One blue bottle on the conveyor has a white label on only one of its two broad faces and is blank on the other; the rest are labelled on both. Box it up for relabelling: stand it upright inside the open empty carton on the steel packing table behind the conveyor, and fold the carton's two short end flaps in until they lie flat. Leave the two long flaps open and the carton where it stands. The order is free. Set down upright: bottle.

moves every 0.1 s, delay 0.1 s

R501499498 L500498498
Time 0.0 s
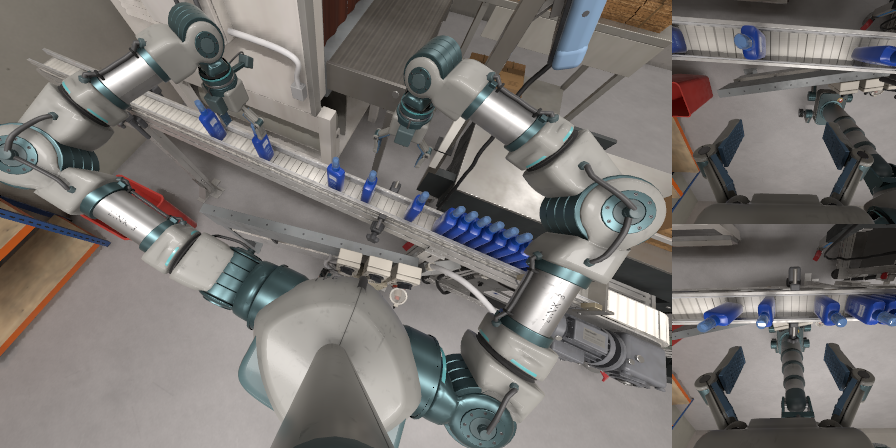C569 R537615340500600501591500458096e593573281 L440617360500600500591500458096e384574304 E525569

R499499499500498500500
R495500500500495500500
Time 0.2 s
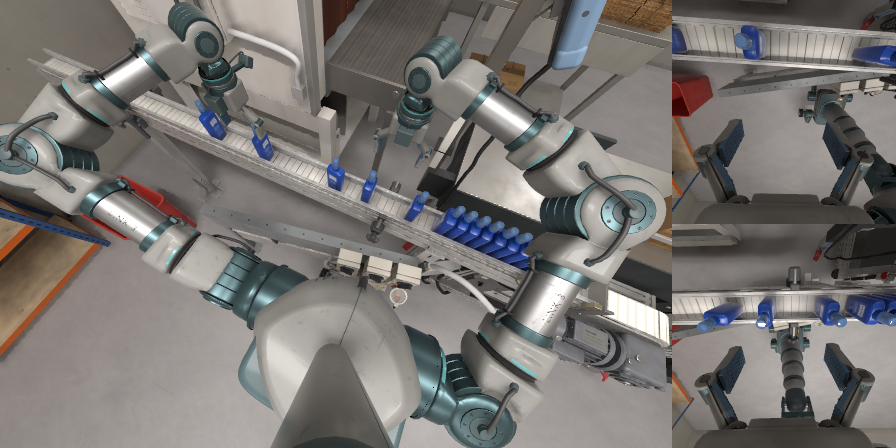C569 R537615340500600501591500459096e593574281 L440617360500600499591500458096e384575304 E525569

R490502502500490500500
R486504504500485500500
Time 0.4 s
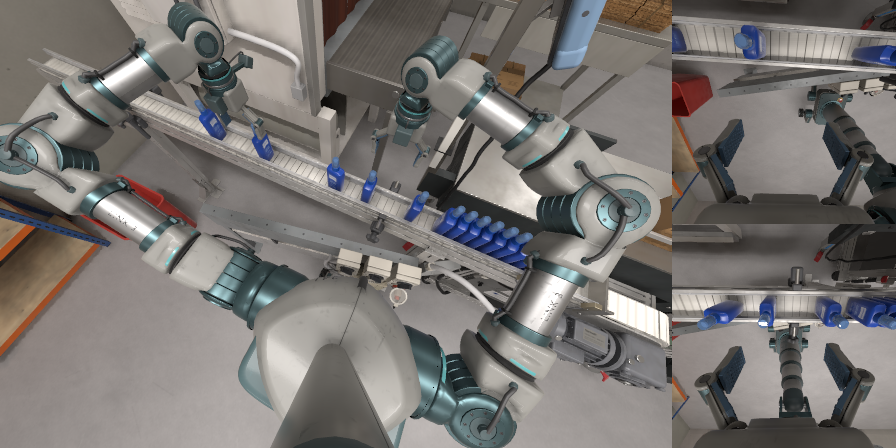C569 R535616340500600500594500465096e591574283 L440617360500600499591500458096e384575304 E525569

R484505506500482500500
R483506506500481500500
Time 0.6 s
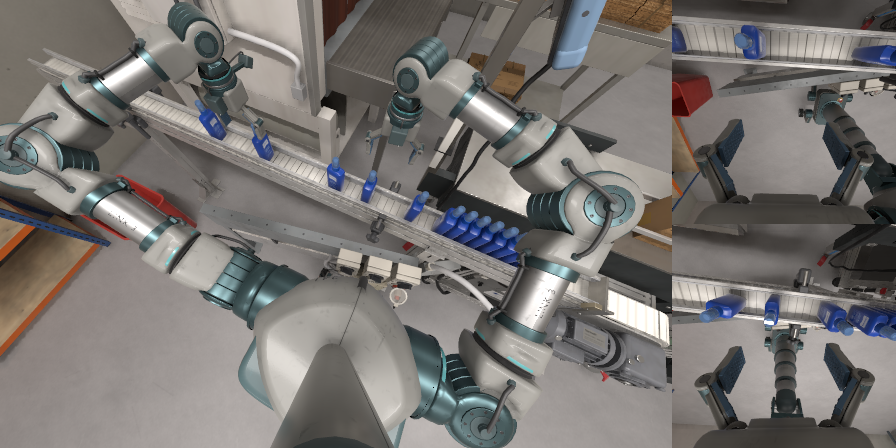C569 R532617342500600500597500478096e588576285 L440617360500600499591500458096e384575304 E525569

R482505506501481501500
R483505505501482501500
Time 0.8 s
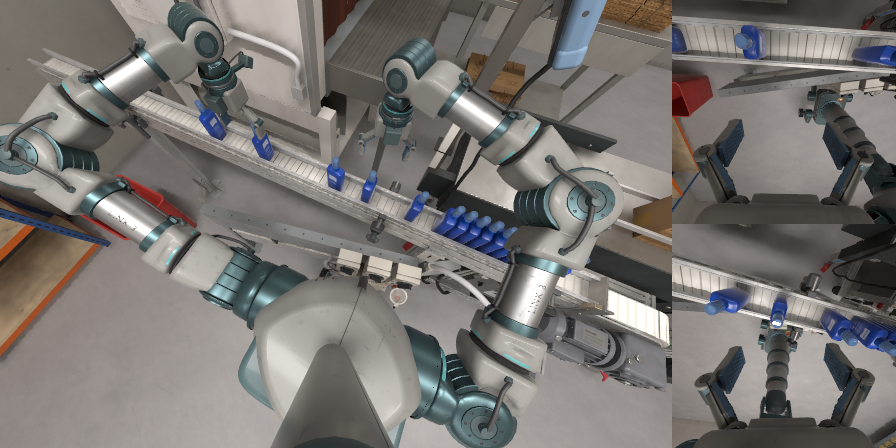C569 R528619343500600500600500492096e585578287 L440617360500600499591500458096e384574304 E525569

R483505505500482500500
R483505505500481500497e480505509
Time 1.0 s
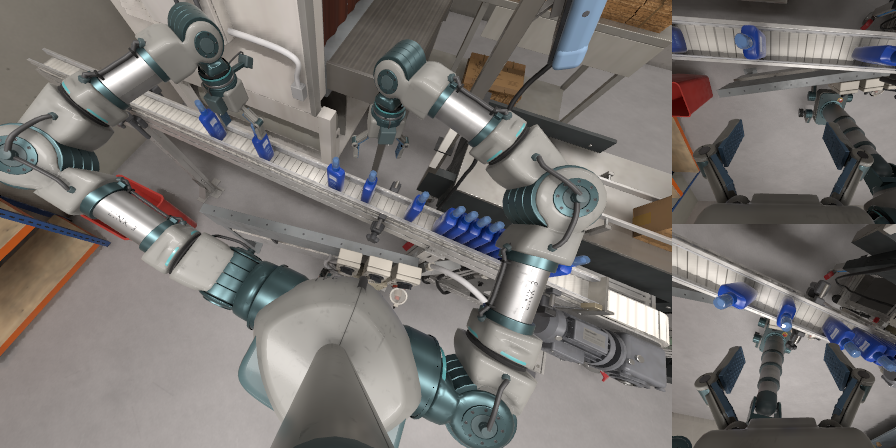C569 R524620345500600500600500505096e581579289 L440617360500600499591500458096e384574304 E525569

R482506506500481500500e478505509
R483505506501481500492
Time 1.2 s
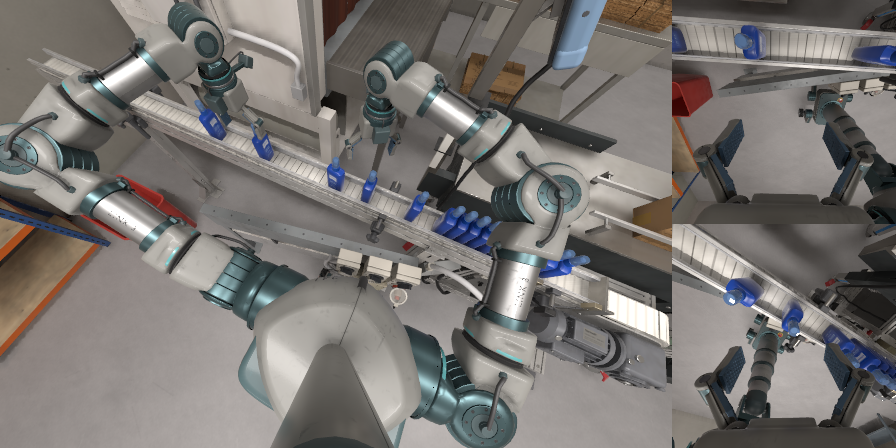C569 R520622347500600500598500520093e577580291 L440617360500600499591500458096e384574304 E525569

R483506506501481501500
R483505505501482501494
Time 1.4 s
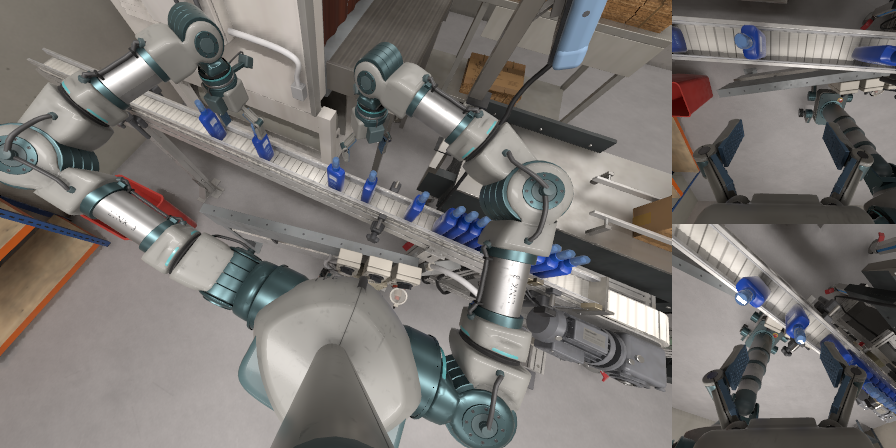C569 R516623348500600500594500534088e574582292 L440617360500600499591500458096e385574304 E525569

R482505505500482500500
R482505506500481500495
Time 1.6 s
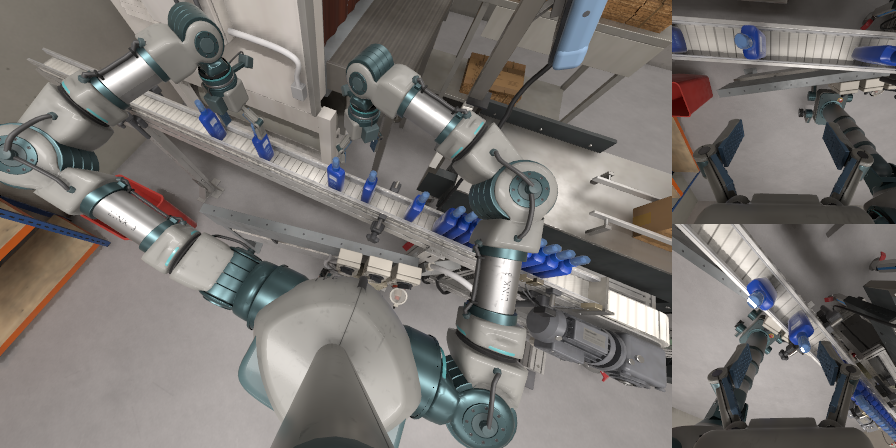C569 R512625350500600499589500546082e570583294 L440616360500600499591500458096e384574304 E525569

R483505506501481500500
R483505505501481500494
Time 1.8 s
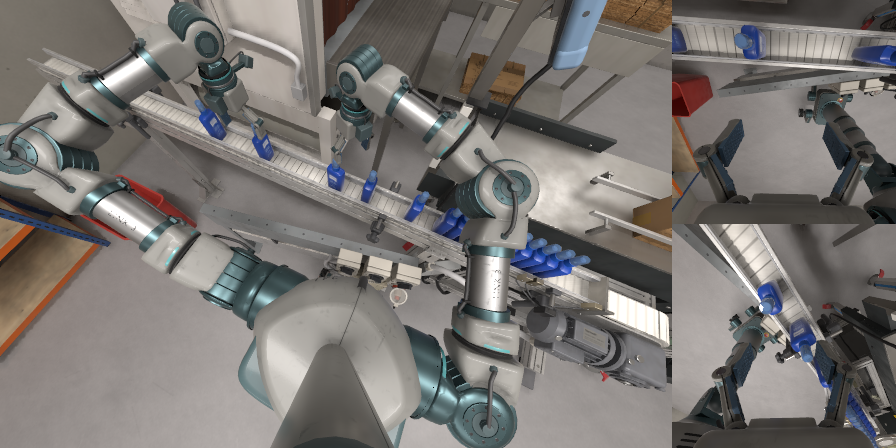C569 R509626351500600500581500559078e565585295 L440617360500600499591500458096e385574304 E525569

R483505505501482501500
R483505505501482501500
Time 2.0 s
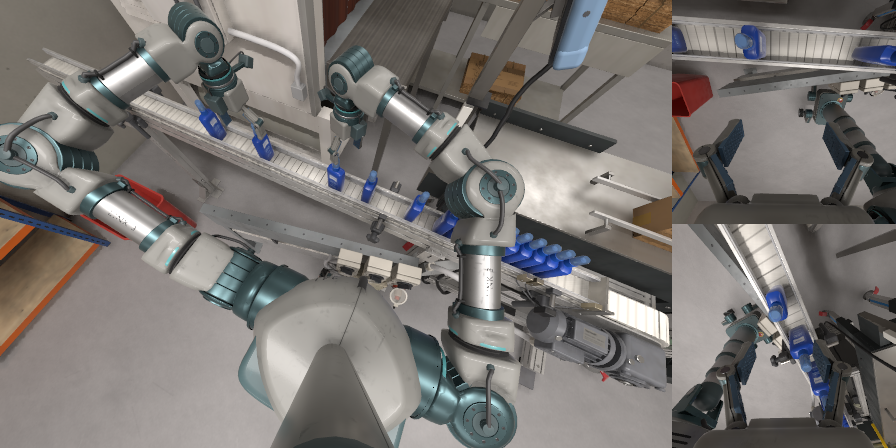C569 R505627353500600500572500569072e561586296 L440617360500600499591500458096e385574304 E525569

R486504504501484500500e477503502
R490503502500489500500
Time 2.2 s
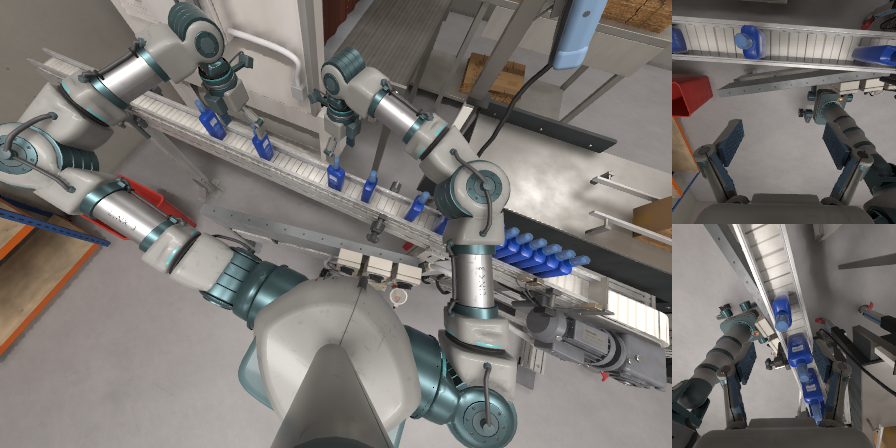C569 R501629354500600500563500578072e557587296 L440617360500600499591500458096e385574304 E525569

R495500501500494500500
R499499499501498500497
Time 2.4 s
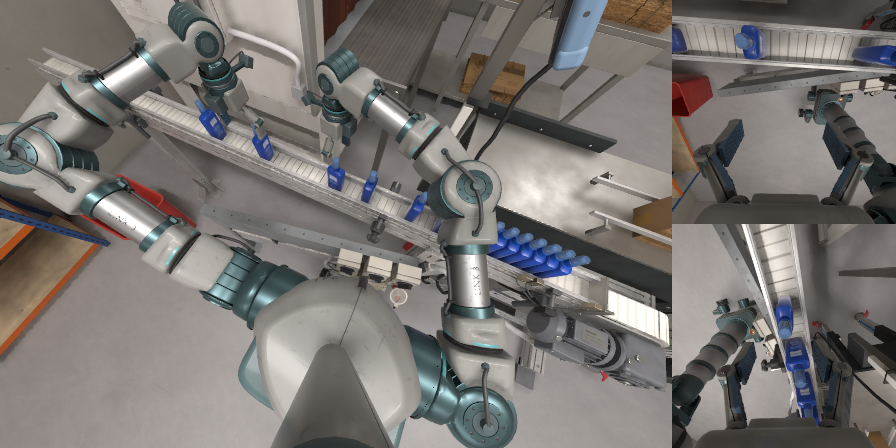C569 R500629355500600499559501581072e555587297 L440617360500600499591500458096e385574304 E525569

R501498498501500500497
hold
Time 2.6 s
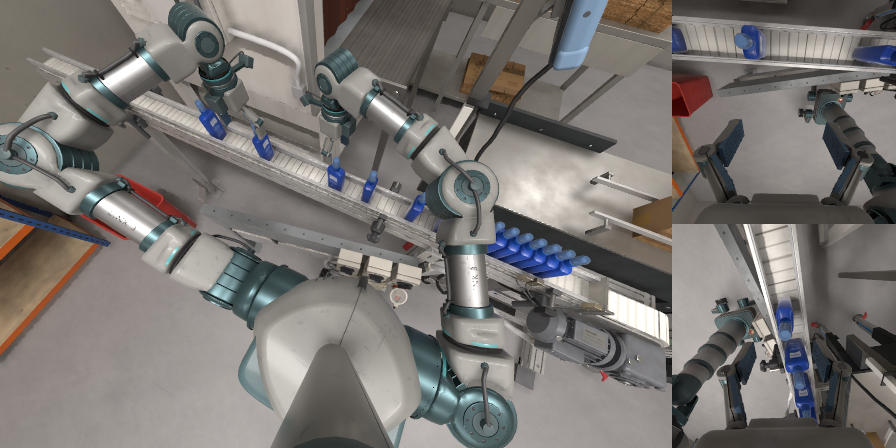C569 R500629355500600500559500581072e555587296 L440617360500600499591499458096e385574304 E525569

hold
R501499498
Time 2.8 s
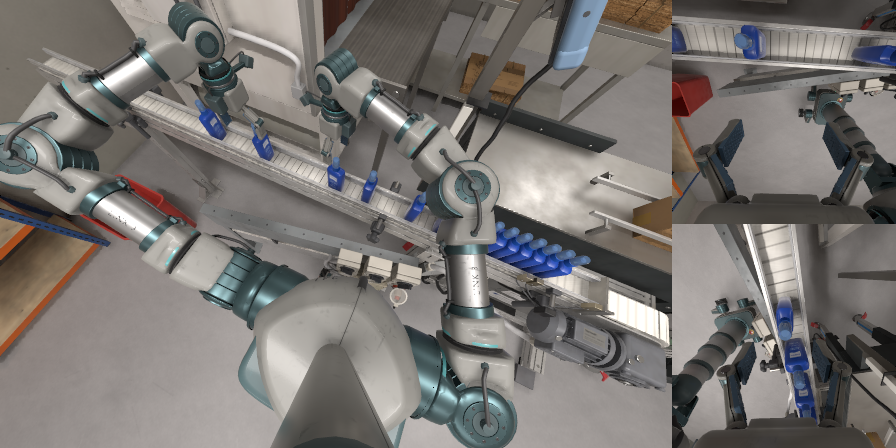C569 R500629355500600500559500581069e555587296 L440616360500600499591500458096e385574304 E525569

hold
hold
hold
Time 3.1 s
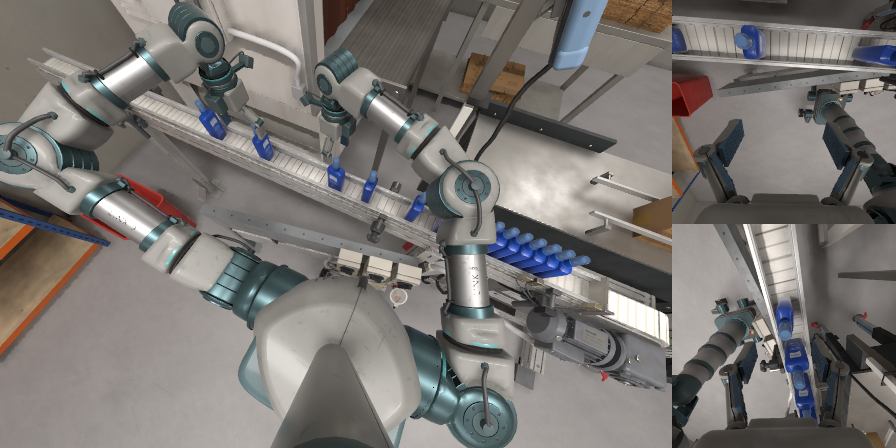C569 R500629355500600500559500581069e555587297 L440616360500600499591500458096e385574304 E525569

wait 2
R501497496
hold
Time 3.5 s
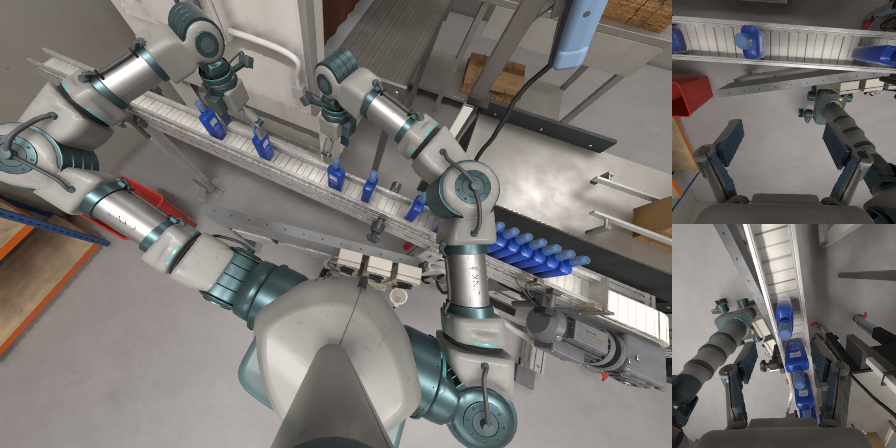C569 R500629355500600500559500581069e555587296 L440617360500600499591499458096e385574304 E525569

hold
hold
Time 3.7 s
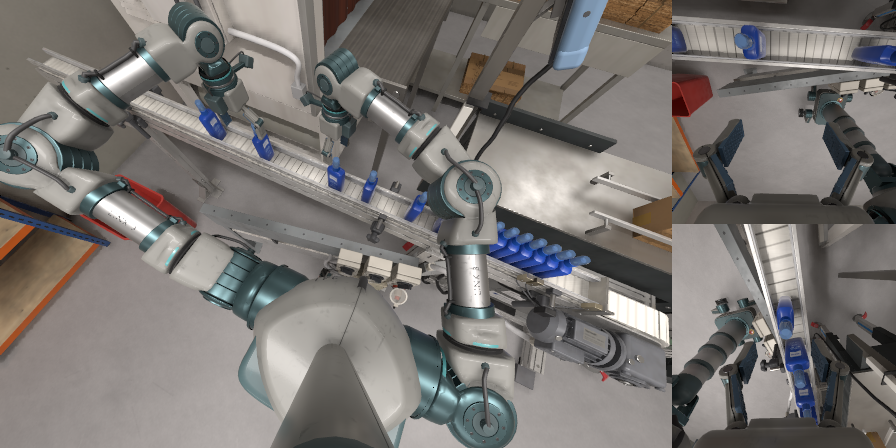C569 R500629354500600500559500581069e556587296 L440616360500600499591500458096e385574304 E525569

R502507498500499500500
R502516499
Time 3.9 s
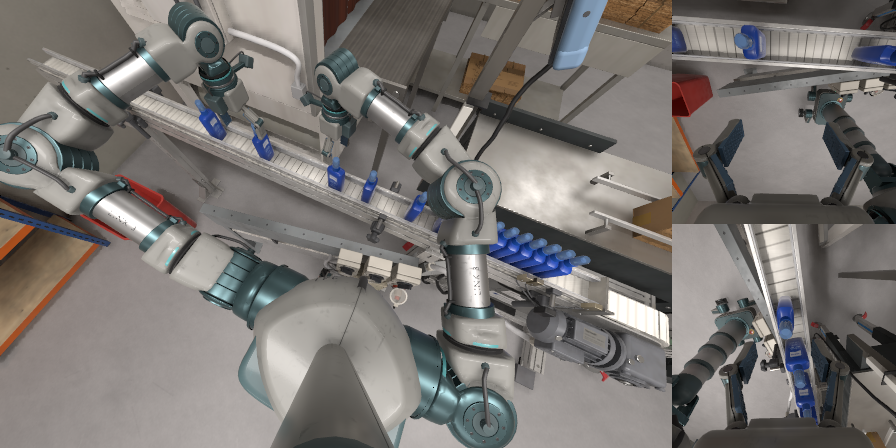C569 R500630354500600500558500581069e556588297 L440616360500600499591499458096e385574304 E525569

R502529499500499501500
R501537499
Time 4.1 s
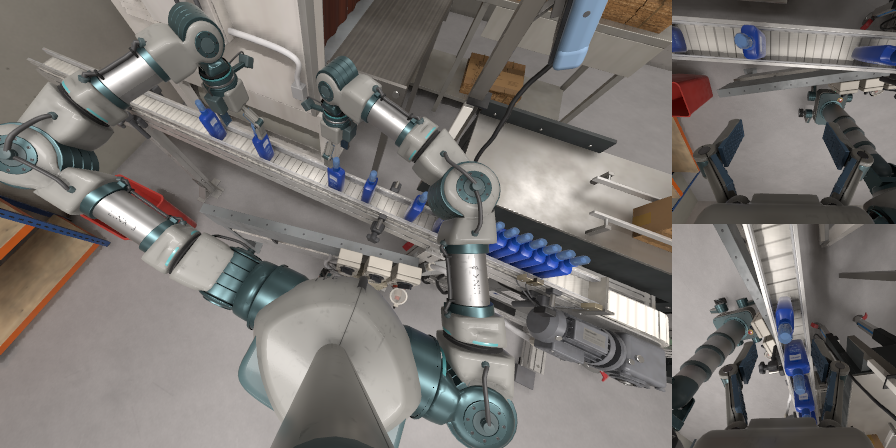C569 R501636355500600500558500582069e558591298 L440616360500600499591499458096e385574304 E525569

R501537499
R501531498e500515503
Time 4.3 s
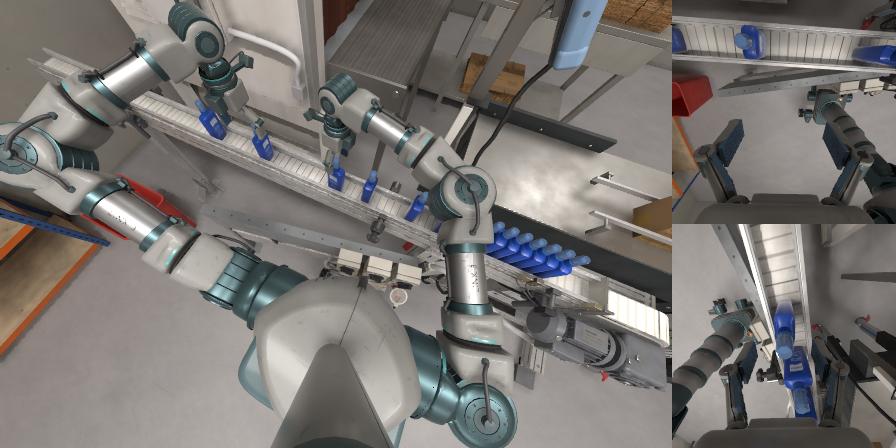C569 R500645355500600500558500582069e559596299 L440617360500600499591499458096e385574304 E525569

R500524497
R500519497 L501498498
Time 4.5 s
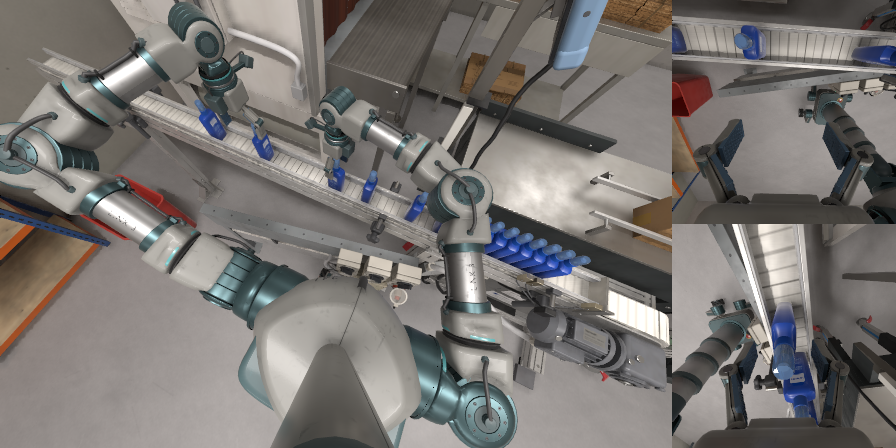C569 R500651355500600500558500582069e560598299 L440617360500600499591499458096e385574304 E525569

R501513498
R501508499
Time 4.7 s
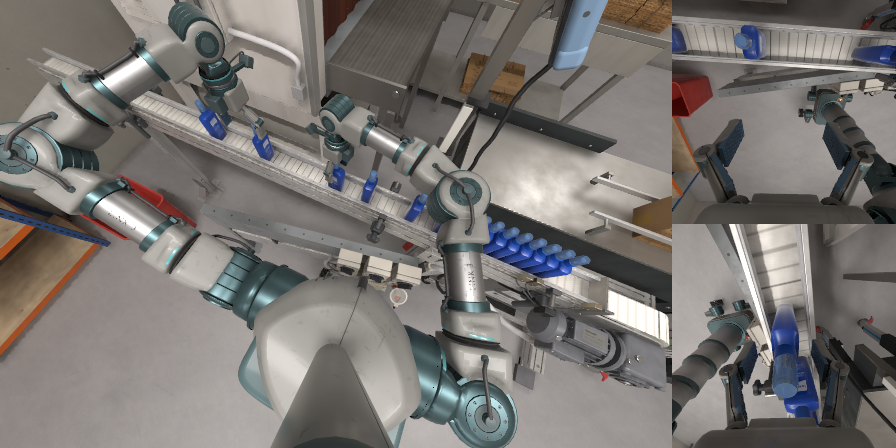C569 R500654355500600500558500582069e560600299 L440616360500600499591499458096e385574304 E525569

R501503499
hold
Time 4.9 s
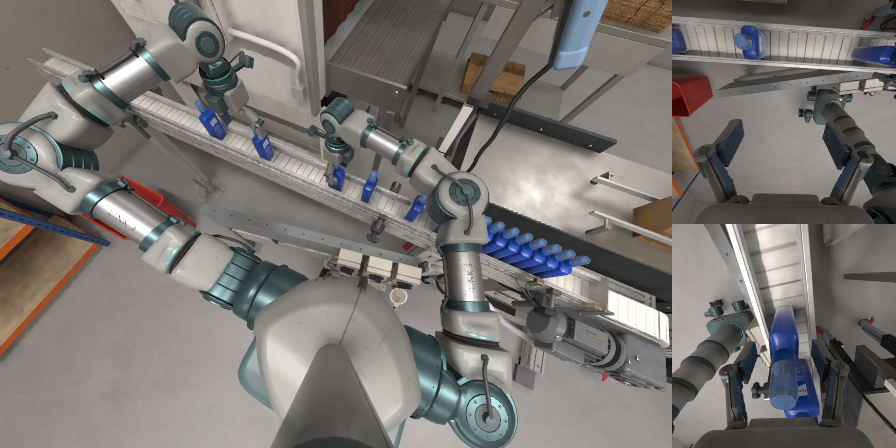C569 R500655355500600500558500582069e560601299 L440616360500600499591499458096e385574304 E525569

hold
R500498498500500500460
R501498498500500500460
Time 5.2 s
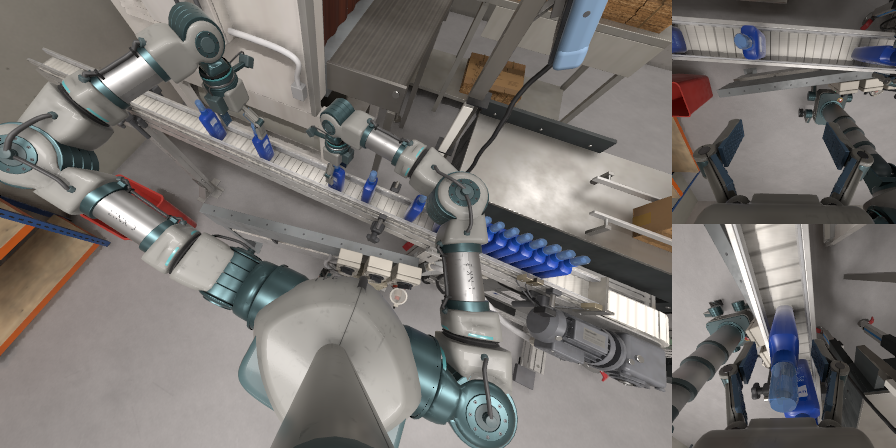C569 R500655355500600500558500582069e560601299 L440616360500600499591500458096e385574304 E525569

R501498498500500500460
R501498498500500500460
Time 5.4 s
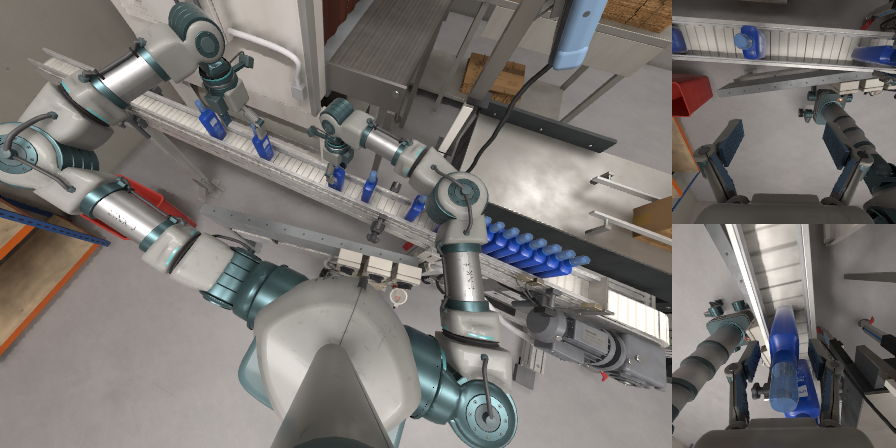C569 R501655355500600500558500582044e560601299 L440617360500600499591499458096e385574304 E525569

R500499498500500500465
hold
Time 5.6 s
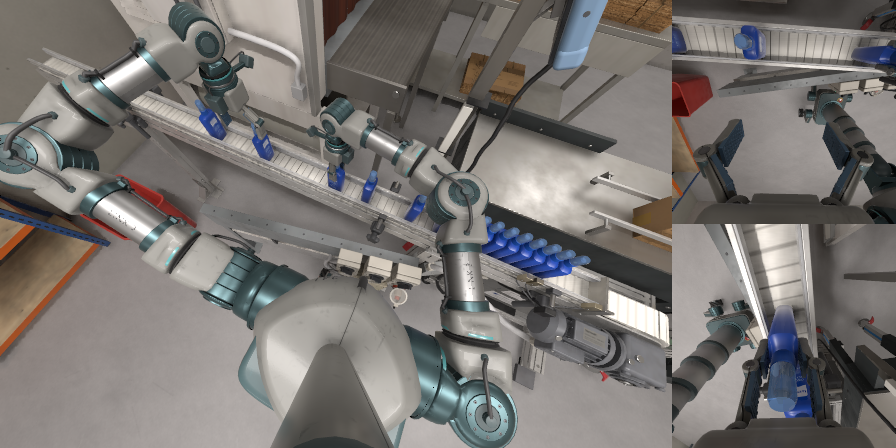C569 R500655355500600500558500582033e560601299 L440616360500600499591500458096e385574304 E525569

hold
hold
R501491498
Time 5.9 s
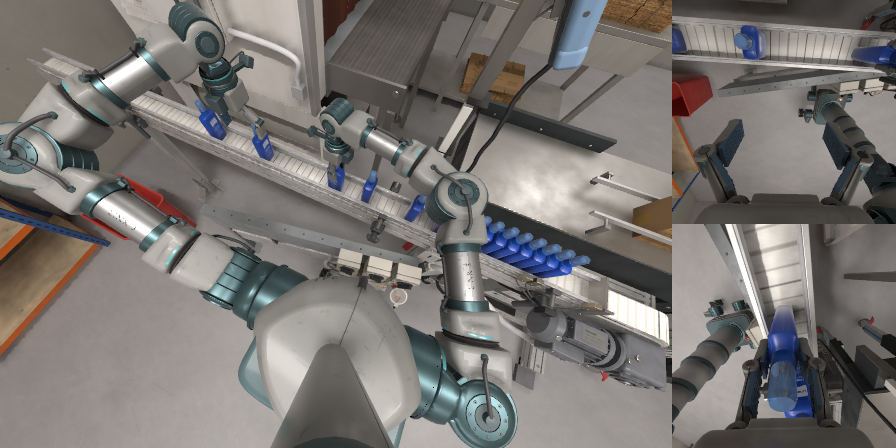C569 R500655355500600500558500582033e560601299 L440616360500600499591500458096e385574304 E525569

R501482498
R501469498
